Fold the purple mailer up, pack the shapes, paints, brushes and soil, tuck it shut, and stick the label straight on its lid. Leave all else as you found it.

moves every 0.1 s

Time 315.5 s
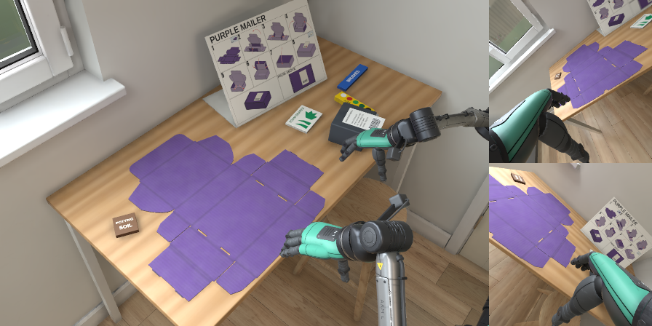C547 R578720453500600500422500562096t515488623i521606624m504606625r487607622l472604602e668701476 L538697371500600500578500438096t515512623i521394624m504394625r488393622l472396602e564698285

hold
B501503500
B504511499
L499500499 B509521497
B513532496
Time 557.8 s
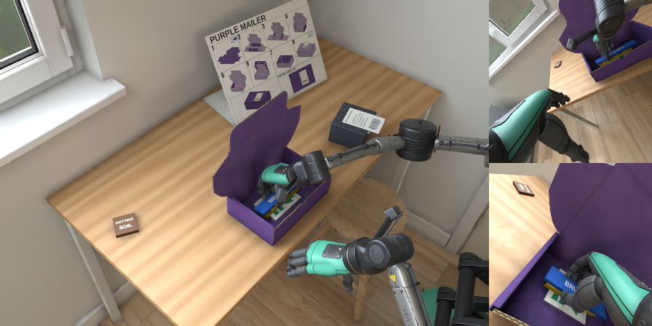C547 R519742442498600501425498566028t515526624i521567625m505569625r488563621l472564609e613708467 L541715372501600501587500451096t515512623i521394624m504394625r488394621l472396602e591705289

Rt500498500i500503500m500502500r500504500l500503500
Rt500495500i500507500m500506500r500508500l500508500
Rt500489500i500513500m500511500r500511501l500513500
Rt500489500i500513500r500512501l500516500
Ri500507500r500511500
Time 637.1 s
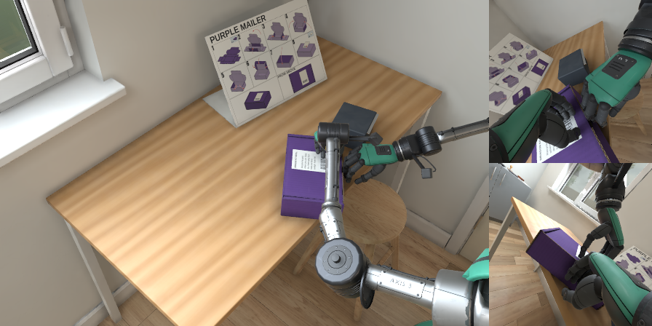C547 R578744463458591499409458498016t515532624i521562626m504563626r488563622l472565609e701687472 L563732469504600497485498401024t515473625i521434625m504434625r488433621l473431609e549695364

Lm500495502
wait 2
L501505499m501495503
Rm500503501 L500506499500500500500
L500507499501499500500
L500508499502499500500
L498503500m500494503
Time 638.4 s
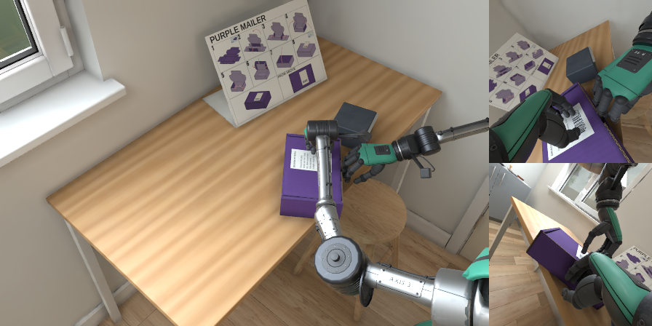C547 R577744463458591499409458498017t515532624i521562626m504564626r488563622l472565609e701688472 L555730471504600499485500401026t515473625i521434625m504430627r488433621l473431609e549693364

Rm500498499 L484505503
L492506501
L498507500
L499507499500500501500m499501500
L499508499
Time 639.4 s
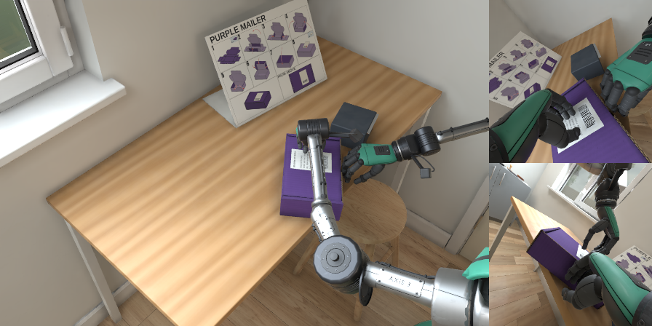C547 R577744464458591499409458498016t515532624i521562626m504562626r488563622l472565609e701688472 L550727470503600500486501401024t515473625i521434625m504434625r488433621l473431609e548693364

R494499500500502500500 L499473474504494501500e482496470
R492500499500503500500 L499475466505492501500
R490501500500504500500 L499477463506492501500t500502500i500497500m500497500r500497500l500498500
R488501500500504500500 L499481460506491501500t500508500i500492500m500492500r500492500l500492500
R486501501500504500500 L499484459505490501500
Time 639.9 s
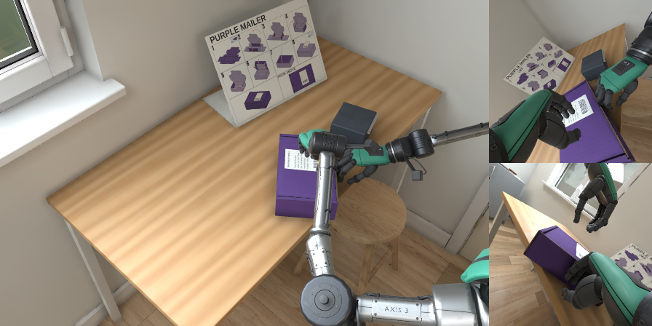C547 R572745464458591501409458504015t515532624i521562626m504562625r488563622l472565609e697693471 L549715452500599512501512401033t515477625i521429625m504429625r488428622l473426610e540692343

R484500501500504500500m500501500 L500487458504489501500
R483500501501504500500 L501489457504488500500
R482500501501504500500 L501490459504489500500
R482500501500503500500 L501492462504490500500
R483500501500502500500 L501494473503493500500
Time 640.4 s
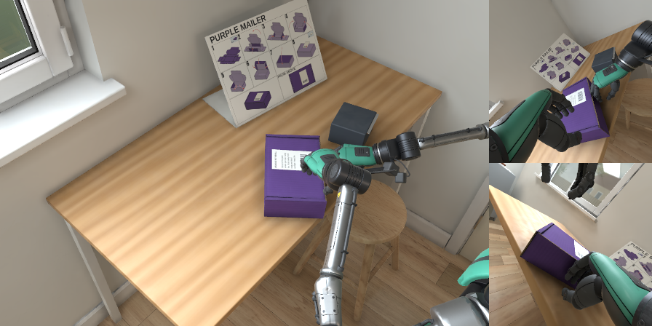C547 R563745464458591504410458509016t515532624i521562626m504562625r488563622l472565609e689698470 L549710432496598520521521404040t515481624i521426625m504426625r488425622l473423609e538690319

R483500501 L500497485501496500500
R482500501 L500499494
R484500502m499501500
R490500501
hold
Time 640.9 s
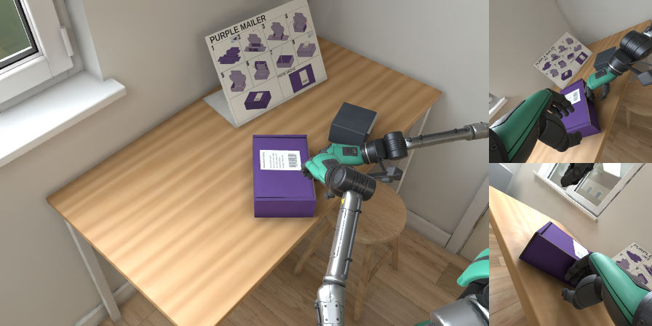C547 R555745465458591504410458510016t515532624i521562626m503562625r488563622l472565609e681699469 L549709429495598520523521405040t515481624i521426625m504426625r488425622l473423609e538689315

Rm500501500
hold
Rm501500500
hold
hold
R501499499m500499500
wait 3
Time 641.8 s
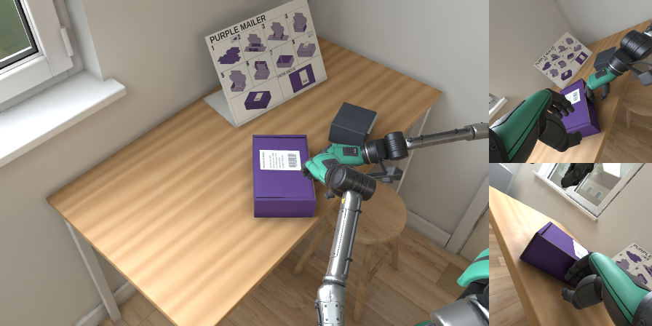C547 R556745464458591504410458510016t515532624i521562626m504562625r488563622l472565609e681699469 L549709429495598520523521405040t515481625i521426625m504426625r488425622l473423609e538689315

R512494501500501500500
R524487503t500497500i500503500m500503500r500503500l500502500 L499499498t500502500i500498500m500497500r500498500l500498500
R528479505500504500500t500491500i500508500m500509500r500508500l500508500e528489505 L497497493t500508500i500492500m500492500r500492500l500494500
R525473506500507500500t500486500i500514500m500514500r500513500l500513500e525489504 L494496487t500513500i500487500m500487500r500487500l500488499
R521467508500510500500t500483500i500517500m500514500r500512500l500515500 L492495482t500513500i500488500m500488500r500487500l500490500
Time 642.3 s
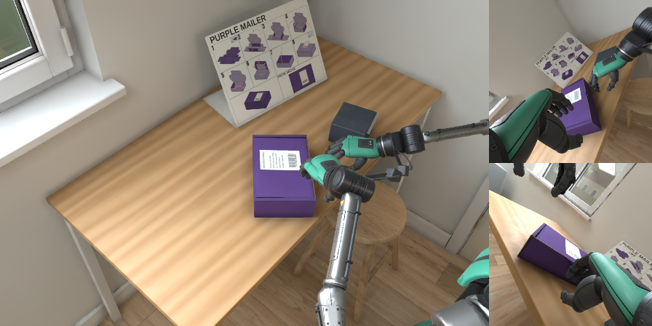C547 R566737467458590507411457515031t515524624i521570626m504570625r488570622l472573609e692695471 L548708427495598520523521405054t515487625i521418626m503418626r488418622l473416609e538687312

R519465509500511500500t500482500i500518499m500516500r500516500l500517500 L490494480i500492500
R519463509500512500500t500486500i500514499m500514500r500514500l501511500 L489493479
R518466509500511500500i500508500m500510500r500511500 L491494480i500499500l500498499
R511478506500507499500l501503499 L494495487
R504492502l500502499
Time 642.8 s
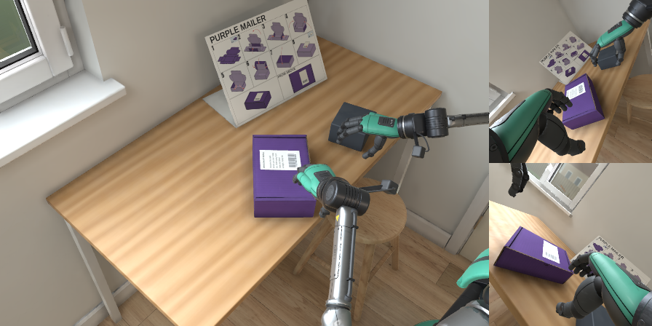C547 R575720471460591515415457531069t515505624i521590625m504589625r487589622l473590609e700691472 L543705417495598521522521405070t515496625i521411626m503411626r488410622l473409608e540681301

Ll500501501
hold
Ll500501501
Rl500499501 Ll500499500
hold
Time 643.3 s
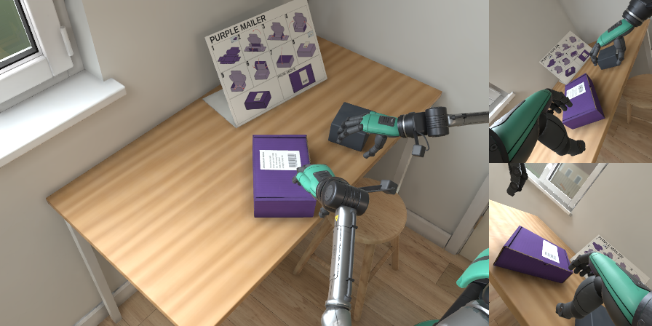C547 R575720471461591515415458531070t515504624i521589626m504589625r487590622l473591608e699691472 L543705417495598520523521405070t515496625i521411626m503411626r488410622l473410609e540681301

Rl500499500
Rl500501500
hold
hold
hold
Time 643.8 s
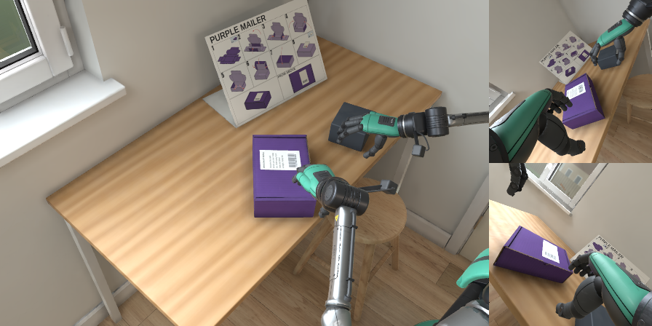C547 R575720471461591515415458531070t515504624i521589626m504589625r487590622l472592608e699691472 L543705417495598520523521405070t515496625i521411626m503411626r488410622l473408608e540681301

hold
hold
hold
hold
hold
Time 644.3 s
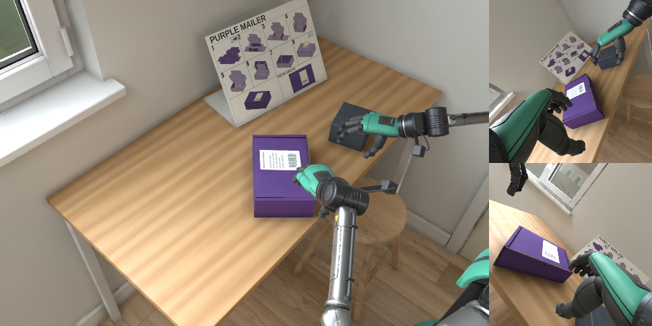C547 R575720471461591515415458531070t515504624i521589626m504589625r487590622l472592608e699691472 L543705417495598520523521405070t515496625i521411626m503411626r488410622l473408608e540681301

done
